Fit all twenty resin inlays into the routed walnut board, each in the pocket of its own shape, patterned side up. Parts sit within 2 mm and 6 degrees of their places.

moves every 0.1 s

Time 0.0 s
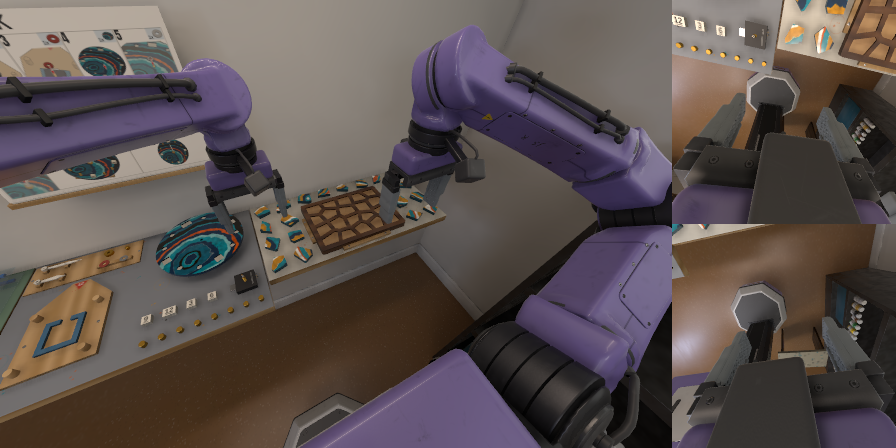C547 R536573331500600500590500544094e609551306 L462580330500600500590500544094e434517252

hold
R500497500 L500497500
R500490500e500491500 L500490500e500491500
R500481500e500482500 L500481500e500482500
R500475499e500475500 L500475499e500474500
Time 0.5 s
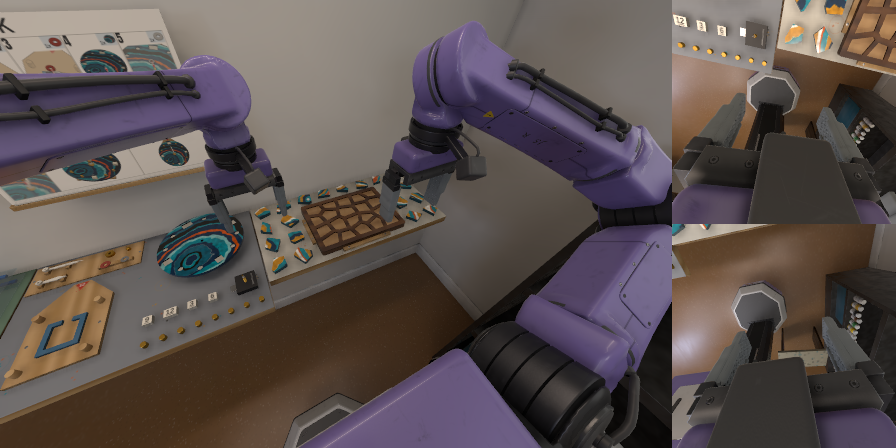C547 R536573331500600500590500544094e609551306 L462580330500600500590500544094e434517251

R500476499e501474500 L500476499e500473500
R500481499e501480500 L500481499e500479500
hold
hold
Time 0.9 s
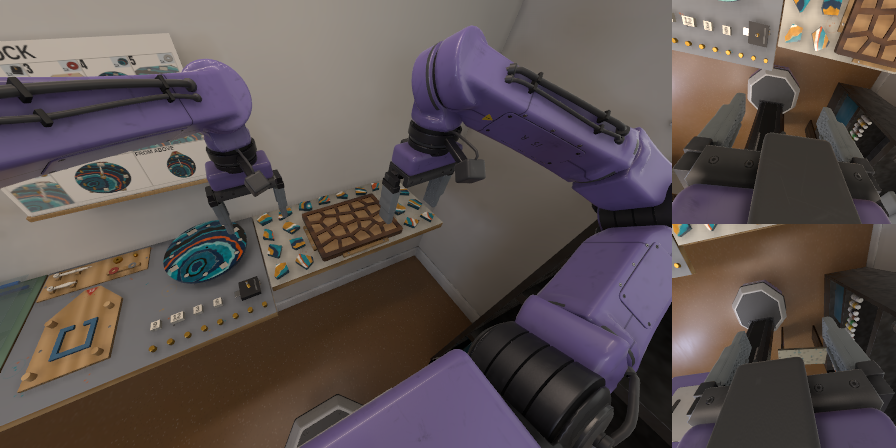C547 R536573331500600500590500544094e609552306 L462581330500600500590500544094e434517252

hold
hold
hold
R499501501500500500466 L497499497
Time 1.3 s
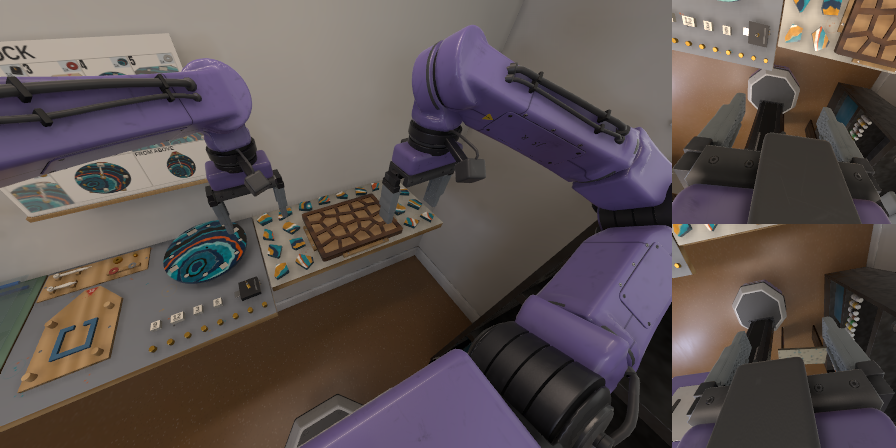C547 R536573331500600500590500544094e609551306 L462580330500600500590500544094e434517252

R498503502 L492500493
R496509506500499500500 L480501482
R493515510 L467501469
R490521514500498500500 L454501457
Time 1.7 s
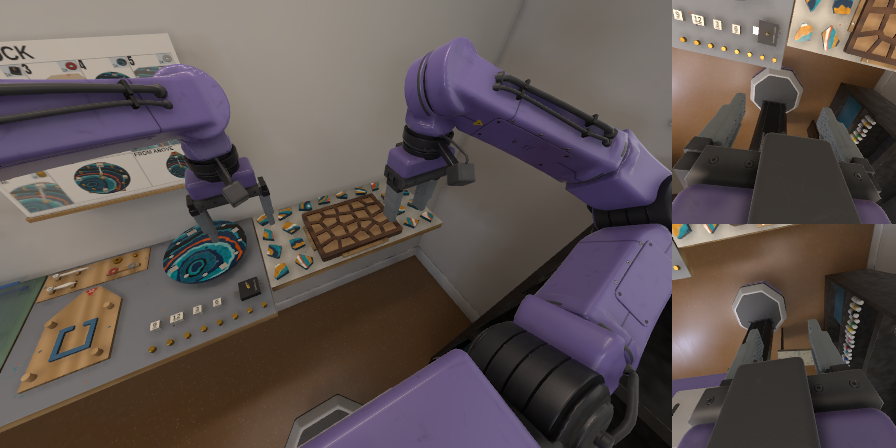C547 R534577333500600500590500544060e608552307 L455581323500600500590500544094e430514246

R488525516500498500500 L447501448e459487449
R488527517500497500500 L442501444e452495445
R488528518 L442502443e439508445
R488528519501498500500 L442502443e429525446
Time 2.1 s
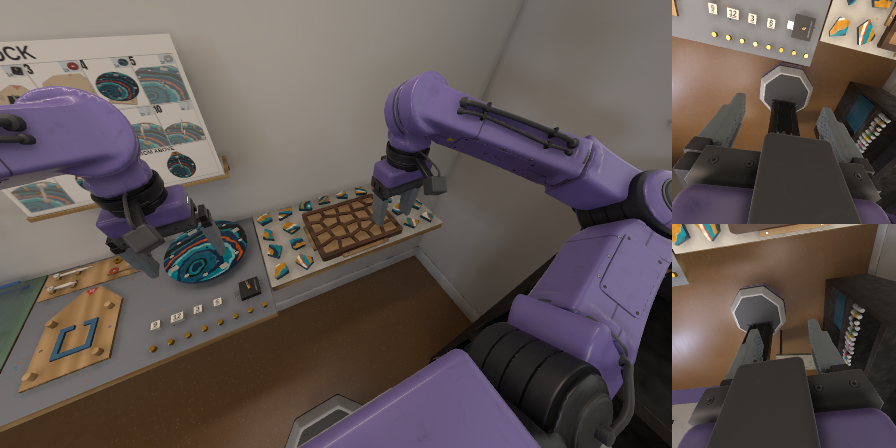C547 R530586339500600499588500547060e606554310 L436581305500600501590499544094e414512228

R488528519501498500500 L442502444e425540447
R487528519501497500500 L441502444e428553447
R488527519 L441503445e437563448
R489525517500498500500 L446503449e449566453
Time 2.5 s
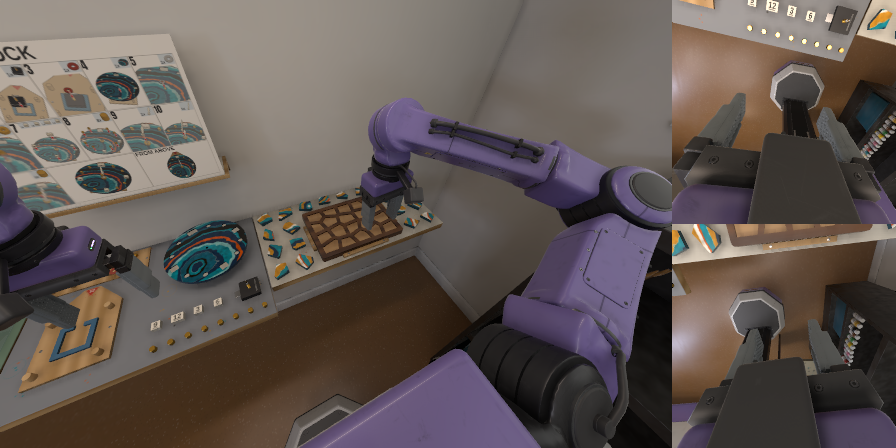C547 R526596346501600500587500549060e603555314 L417582286501600501590499543094e389528209

R491522515 L453502455e463562461
R494516511501499501500 L466501468e478545474
R497509507501499501500 L479500481e488528485
R499504504 L490500491
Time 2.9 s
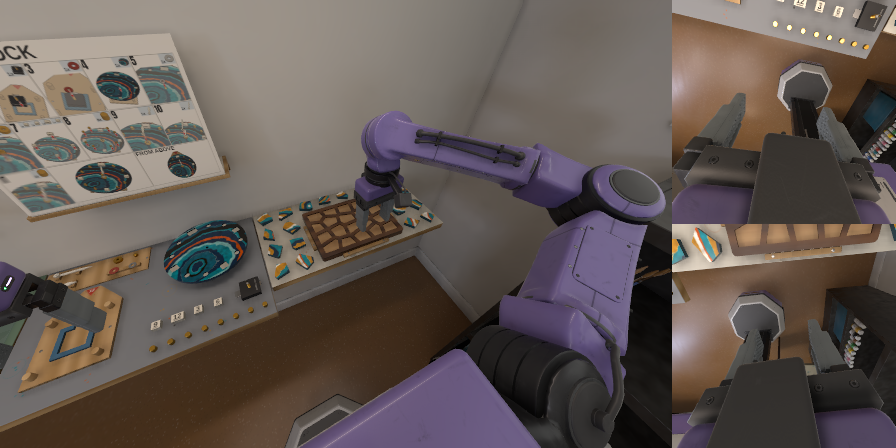C547 R524601349500600500586500551060e601556317 L406583275501600501590499543094e379546197

L497500497
hold
hold
hold
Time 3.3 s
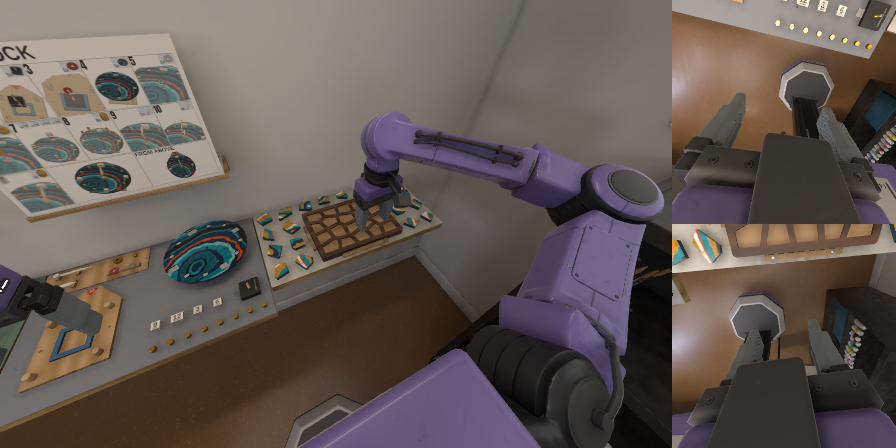C547 R524602350500600500586500551060e601556317 L405583275500600500590500544094e379547197

B501500497
B503500487
B505500473
R501500501 B508500458
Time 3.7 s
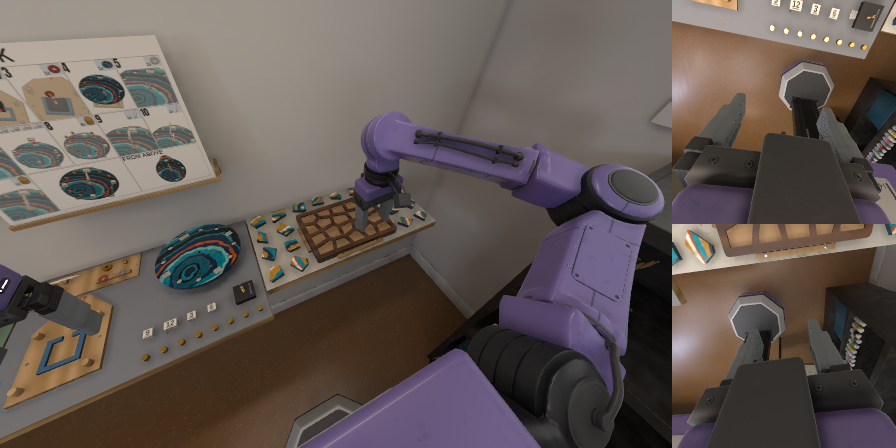C547 R524601350500600500586500551060e600556318 L405583275500600500590500544094e379547195

R502501501 L501500502 B511499446
L501500502 B513499436
L501500502 B514499428
R501500500 B516499424
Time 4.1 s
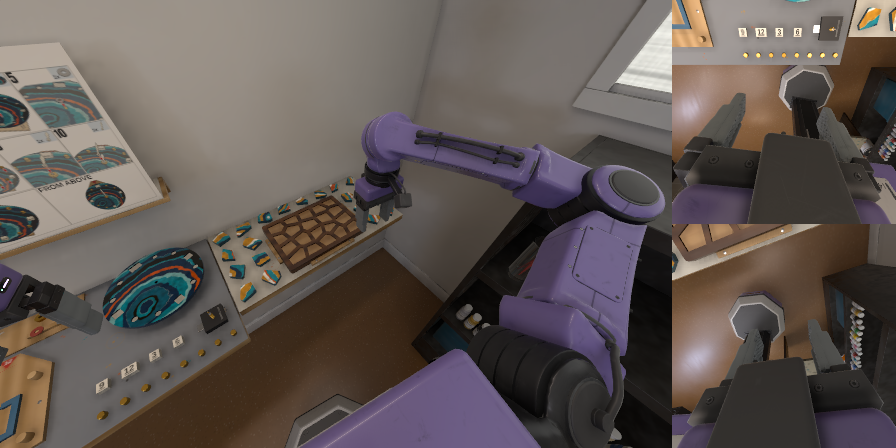C547 R524602349500600500586500551060e599556318 L405583275500600500590500544094e380547193

L501499500 B516499421
B516499422
R501500500 B515499425
B514499433
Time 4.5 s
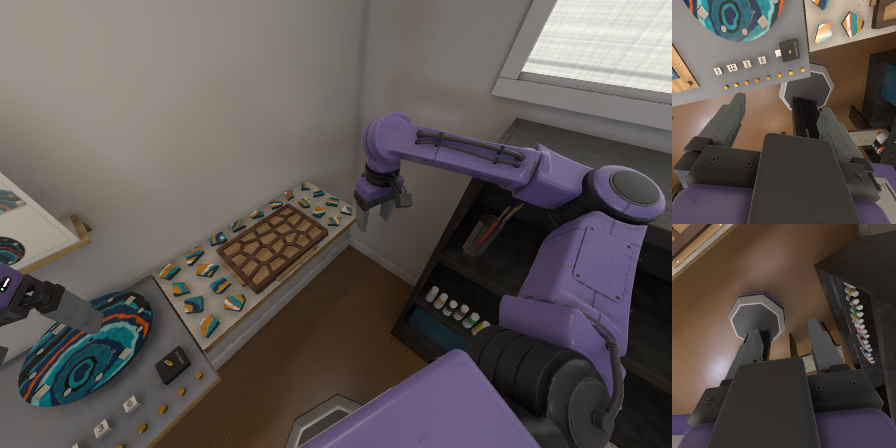C547 R524602349500600500586500551060e599556318 L405583275500600500590500544094e380546193

B512499442
B510499453
R499499499 B507500466
B504500481
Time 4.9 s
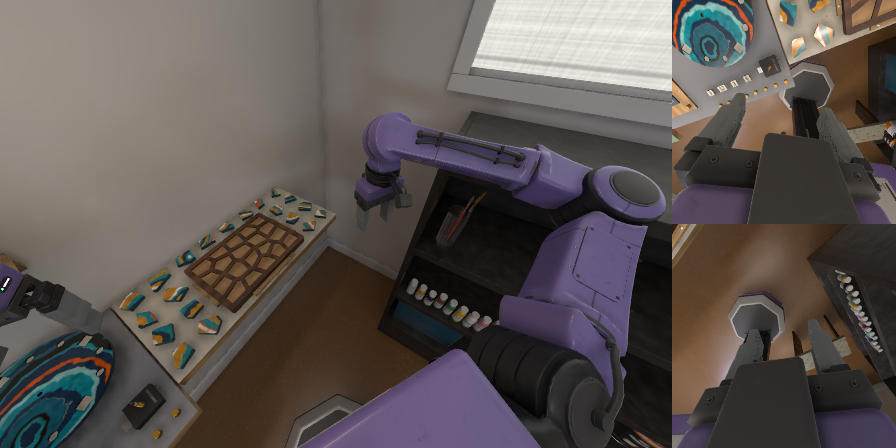C547 R524602349500600500586500551060e601556316 L405583275500600500590500544094e379546196

R498499499 L499500498 B502500496
L499500497 B502500510
B505500525
R498500500 B508500538
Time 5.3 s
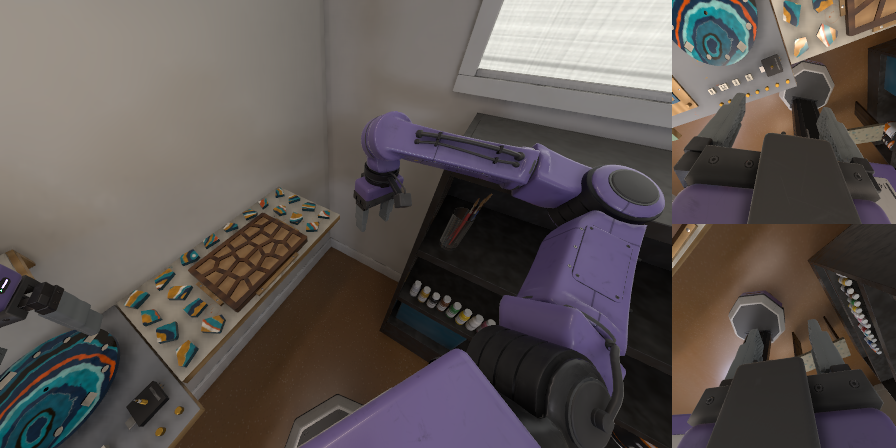C547 R524601350500600500586500551060e602556315 L405583275500600500590500544094e378547199

L498501500 B511500550
R497501501 B513501560
R498500500 B516501569
B517501575
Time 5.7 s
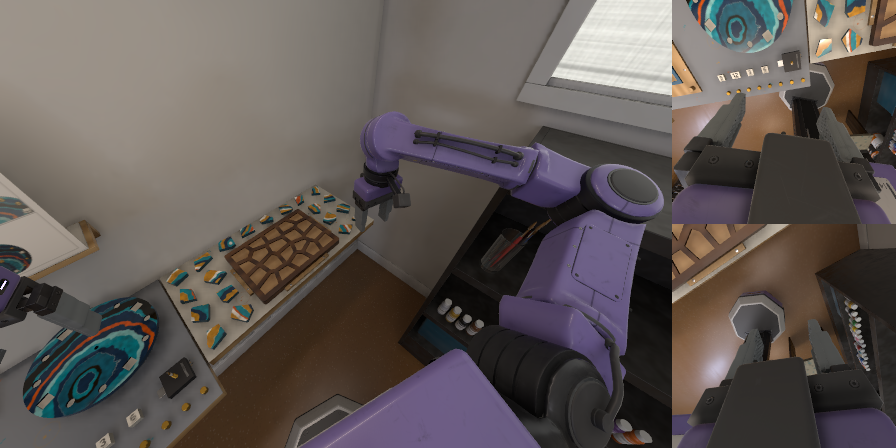C547 R524601349500600500586500551060e603556313 L405583274500600500590500544094e378547199

L499500499 B518501579
R499500500 B518501582
B519501581
B518501578
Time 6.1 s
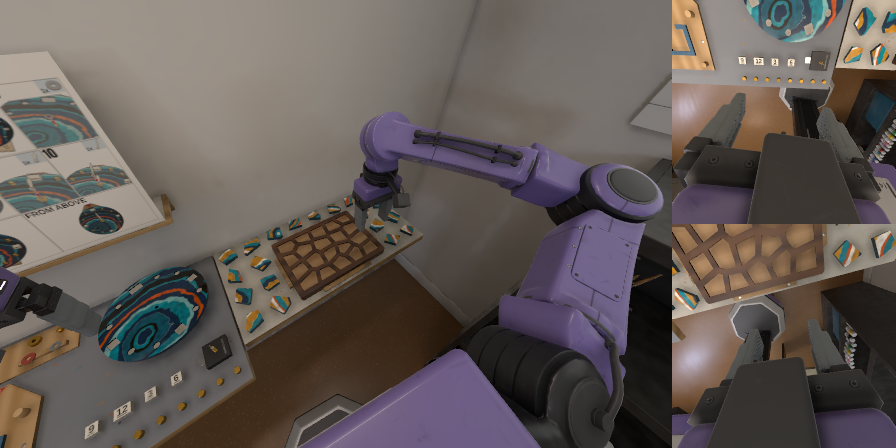C547 R523602349500600500586500551060e603556313 L405583274500600500590500544094e378547199

B517501573
B515501565
R501499499 B512501555
B510500544
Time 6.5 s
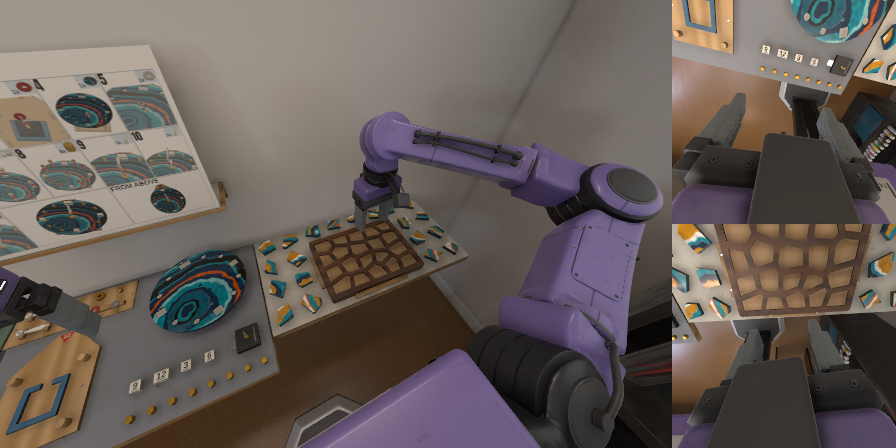C547 R524602349500600500586500551060e602556315 L405583274500600500590500544094e379547198

R502499499 L501499500 B507500531
B504500518
R502500500
R503500499 L502499500
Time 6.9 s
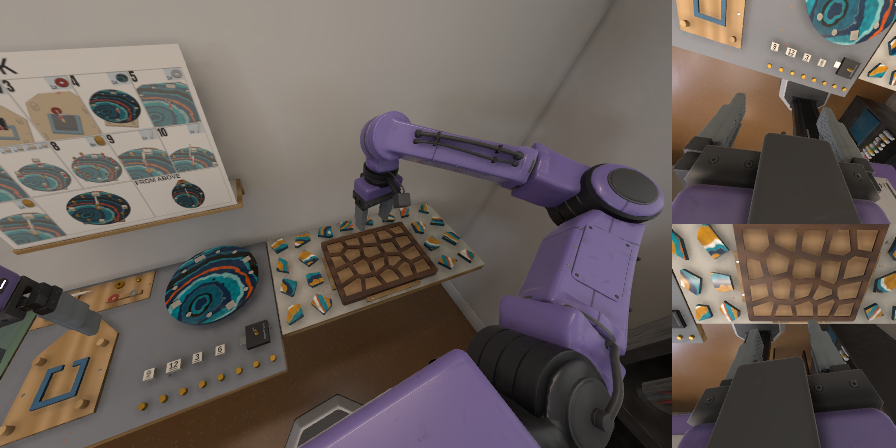C547 R524601349500600500586500551060e601556317 L405583274500600500590500544094e379547197

hold
hold
hold
hold
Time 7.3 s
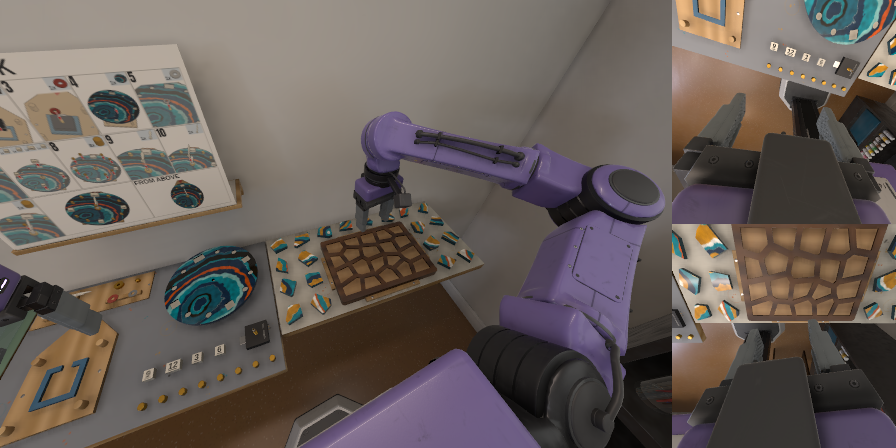C547 R524601349500600500586500551060e601556316 L405583274500600500590500544094e379547197

hold
R500500500
hold
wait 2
R496502500500499500491
